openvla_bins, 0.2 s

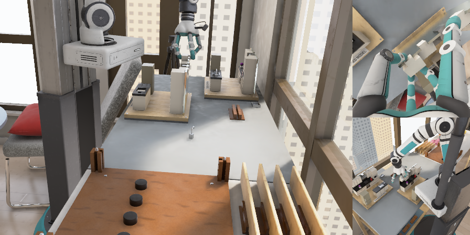R 41 -269 1547, -5 99 11, -100 -6 7, 39, tips 0 -28 146, 101 -33 139, 16 23 147, -17 23 146, -93 -31 143. Base. Camera 518, 4 -93 -37

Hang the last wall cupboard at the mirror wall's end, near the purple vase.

128 132 130 128 128 128 40 128 128 128 128 128 128 128 128 128 128 128 128 128 128 128 128 128 128
